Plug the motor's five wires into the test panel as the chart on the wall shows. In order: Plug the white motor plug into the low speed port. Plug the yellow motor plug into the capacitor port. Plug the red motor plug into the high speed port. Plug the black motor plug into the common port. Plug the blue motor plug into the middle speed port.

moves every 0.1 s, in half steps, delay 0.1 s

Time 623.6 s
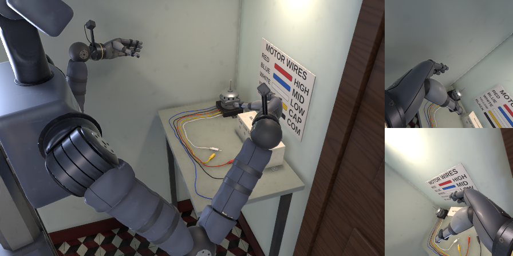C536 R541623453457526586590501544096t515488623i521606624m504606625r487607622l472604602e496665358 L443618544596527505506499400096t515512623i521394624m504394625r487393622l472396602e378678487

hold
R500494500 L500494500
R500482500e500484500 L500482500e500484500
R500468500e499466499 L500468500e498466496
R499454499e500456500 L499456499e500456500
R499448499e506454503 L499446499e504454514
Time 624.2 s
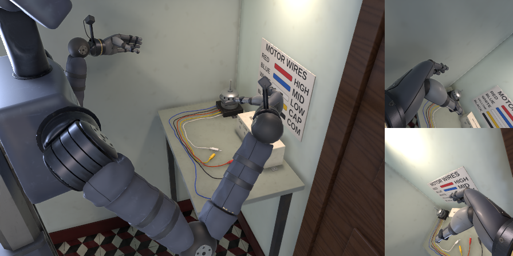C536 R541618453457526586590501544096t515488623i521606624m504606625r487607622l472604602e496661358 L443613544596528505506499400096t515512623i521394624m504394625r487393622l472396602e378674487

R500452500e504456501 L500450500e502456510
R501460501e501458499 L501460501e500458500
R500462500e499460499 L500462500e498460496
R499460499e499460499 L499460499e500460497
R499460499e500460500 L499460499e500460497
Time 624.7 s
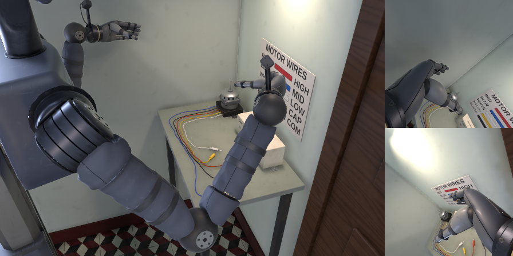C536 R541605453457526586590501544096t515488623i521606624m504606625r487607622l472604602e497649359 L443600544596527505506499400096t515512623i521394624m504394625r487393622l472396602e378662489

R500466500e496462499 L500466500e498464490
R500480500e493474499 L500482500e495474485
R500494500
hold
hold
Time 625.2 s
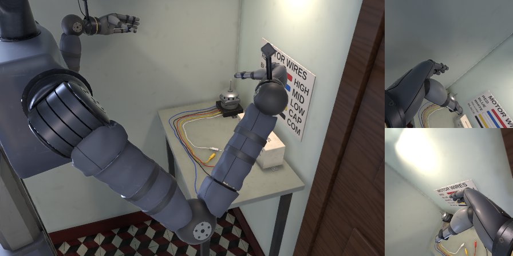C536 R541600453457526586590501544096t515488623i521606624m504606625r487607622l472604602e496641358 L443594544596528505506499400096t515512623i521394624m504394625r487393622l472396602e377654486

hold
L500498500
B500500497
B500500487
B500500473
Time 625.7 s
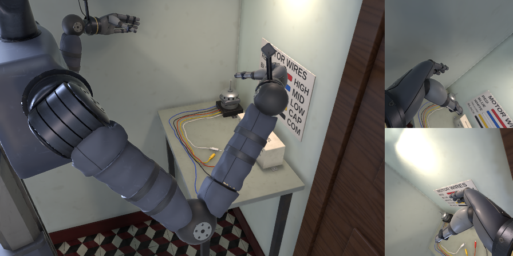C536 R541600453457526586590501544096t515488623i521606624m504606625r487607622l472604602e496641358 L443594544596527505506499400096t515512623i521394624m504394625r487393622l472396602e378654487

R503500497 L504498498 B500500460
B500500449
R502500494 B500500440
B500500433
L501500498 B500500428
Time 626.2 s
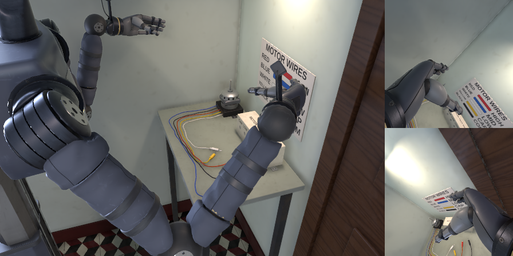C536 R548600425474526593596501527096t515488623i521606624m504606625r487607622l472604602e488641343 L470594533595528487487499401096t515512623i521394624m504394625r487393622l472396602e392654489

B500500426
B500500427
B500500431
B500500437
B500500446
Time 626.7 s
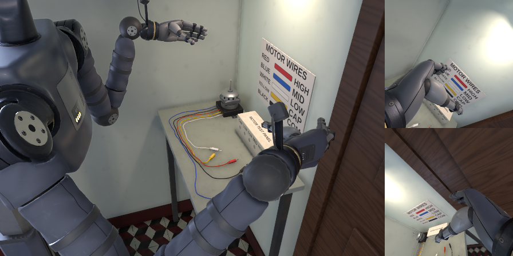C536 R550600384500526597600501500096t515488623i521606624m504606625r487607622l472604602e469641321 L503594508588528462461499408096t515512623i521394624m504394625r487393622l472396602e417654488

B500500457
L497500503 B500500469
R499500504 B500500482
L497500504
R501500504
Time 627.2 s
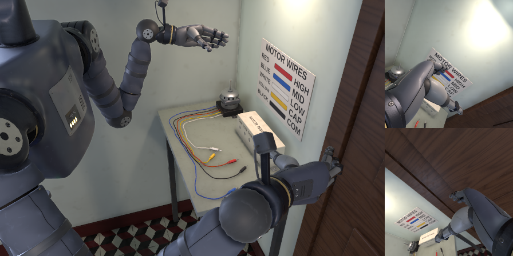C536 R546600365512526596599501487096t515488623i521606624m504606625r487607622l472604602e456641311 L516594494583528451449499414096t515512623i521394624m504394625r487393622l472396602e429654484

hold
hold
hold
hold
Li499500500m500504500
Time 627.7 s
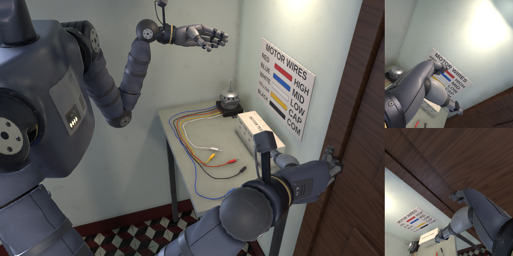C536 R546600366512526596599501487096t515488623i521606624m504606625r487607622l472604602e456641312 L515594495583527451449499414096t515512623i521394624m504394625r487393622l472396602e429654484

Li498500500m500524497r500516501l500505502
Li496500500m501550480r500543492l502529507
Li495500500m502555456r502562465l506558491
Lm502534457r503548448l507558463
Lm501513473l505533455
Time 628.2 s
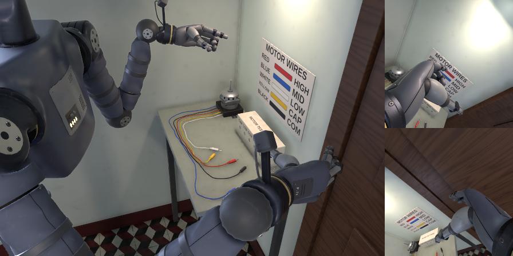C536 R546600366512526596599501487096t515488623i521606624m504606625r487607622l472604602e456641312 L515594495583527451450499414074t515512623i516395624m505451594r488450601l475442603e429654484

Ll501507467
Lm500501495l500500489
Lt500498501i500502501r500499495l500500495
L500514502502500502500t500490501i500511501
L498534502503498507500t500488501i500512501
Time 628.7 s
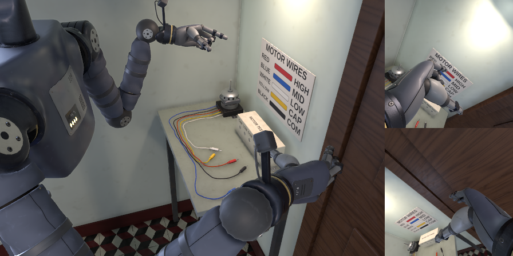C536 R546600366512526596599501487096t515488623i521606624m504606625r487607622l472604602e456641312 L515594495583527451450499414070t515512623i515397625m506456575r490460569l479462562e429654484

L497558504504498511500t500487501i500512496
L497578506508496515500i500510489
L495594509511496520500i501512483
L495600507513494524500t500499497i501510486e436502484
L497602508512494526500t500495493i501510492e432494506
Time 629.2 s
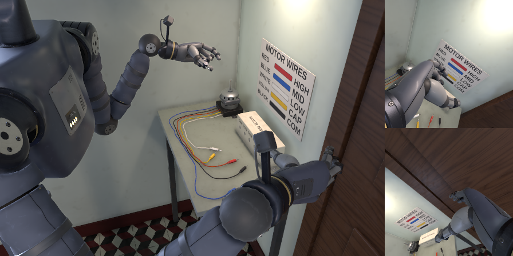C536 R546600366512526596599501487096t515488623i521606624m504606625r487607622l472604602e456641312 L515612497580540455452498412044t515496625i516418615m506456575r490460566l478461560e418657478

L497602508512494528500t500490486i501510498e447494504
L497604510514494530500t500489484i500505500e467498491
L497604508514494530500t500490488i500504501e478500487
L499604506514492528500t501491494i500502500e478496501
L499602508516492529500t501491498e480492515
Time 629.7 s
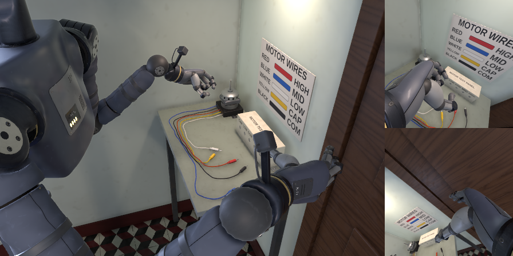C536 R546600366512526596599501487096t515488623i521606624m504606625r487607622l472604602e456641312 L513645500566567467458497409024t516482608i517431608m506456575r490460566l478461560e405656477

L497602510514494528500t501499499i501504498m500500499e489496506
L497602510512494528500t500504500i500501500e499502490
L499604508512494526500t501498500e505506482
L499604506513494522500t500497500m500500501e505504493
L497602506510496518500t500496500i500499500e499498510
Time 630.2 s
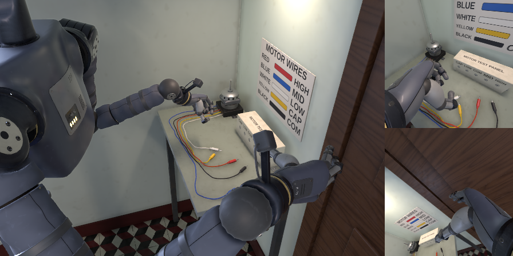C536 R546600366512526596599501487096t515488623i521606624m504606625r487607622l472604602e456641312 L512675502548585481464499407018t517478607i517433608m506456574r490460566l478461560e402656476

L497598510506498513500t500498499i501502499m500501500e499496510
L497582510t500498500i500499500m501500500e500500498
L497560506m500500499e499502494
L496534501m500499500
L498512500
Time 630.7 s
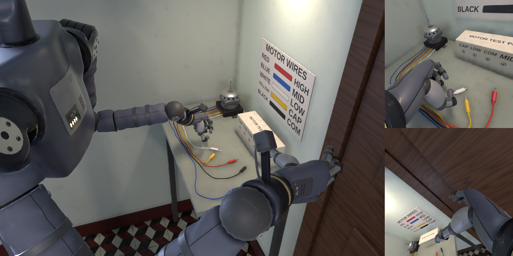C536 R546600366512526596599501487096t515488623i521606624m504606625r487607622l472604602e456641312 L511696504542590485466500406015t517474606i517432608m507457574r490460566l478461560e402656477

hold
hold
L508512497500500502500
L518528490500502502500
L522542485500504502500
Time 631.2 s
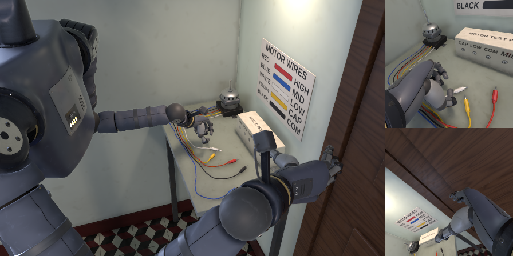C536 R546600366512526596599501487096t515488623i521606624m504606625r487607622l472604602e456641312 L512699504541590485465500406015t517474607i517432608m506456574r490460566l478461560e403656476

L524548485
L518542490e518502503
L507532495e508498511
L500516502e503498505
L500504500
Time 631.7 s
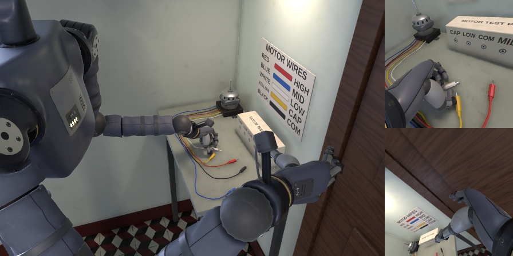C536 R547600366512526596599501487096t515488623i521606624m504606625r487607622l472604602e456641312 L516710501540590484464499407015t517474607i517432608m506456574r490460566l478461560e408657475

hold
hold
hold
L500504500
L500508502
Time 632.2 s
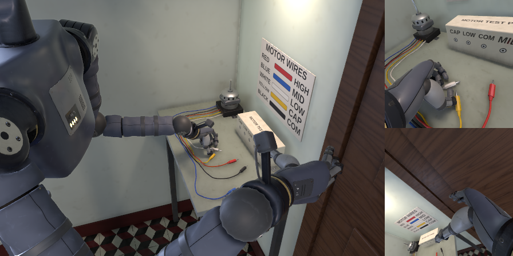C536 R547600366512526596599501487096t515488623i521606624m504606625r487607622l472604602e456641312 L517710501540590484464499407015t517474607i517432608m506456574r490460566l478461560e408657475

L500508500
L500508500
L500508500
L500500500
Lt500501500
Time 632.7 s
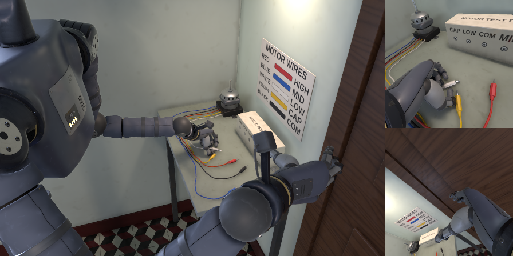C536 R546599366512526596599501487096t515488623i521606624m504606625r487607622l472604602e456641312 L517712501540590484464499407015t517474606i517432608m506456574r490460566l478461560e409657475

hold
hold
hold
hold
Lt500498500i500503500
Lt500495500i500505500
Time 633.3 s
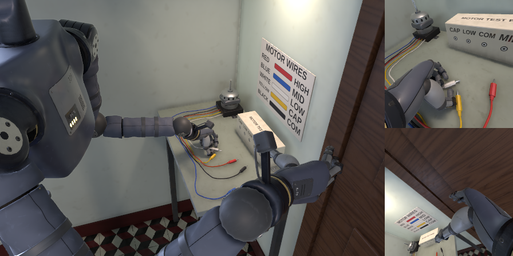C536 R546600366512526596599501487096t515488623i521606624m504606625r487607622l472604602e456641312 L517712501540590484464499407016t517475606i517432608m506456574r490460566l478461560e409657475

hold
Li500505500
Li500505500
Lt500499500i500505500
Lt501498500i501505500
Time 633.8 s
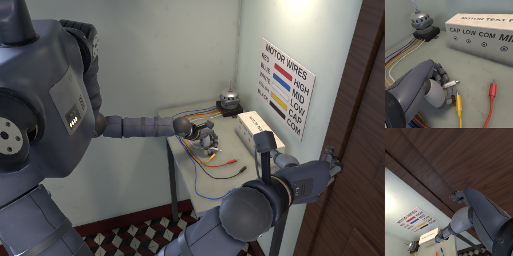C536 R546600366512526596599501487096t515488623i521606624m504606625r487607622l472604602e456641312 L517712501540590484464499407007t517470606i518439608m506456574r490460566l478461560e409657475

Lt501497500i501505500
Lt500496500i500505500
Li500503500
Lt500499499i500502499
Lt501497498i501504497m500500497r500500497l501499498
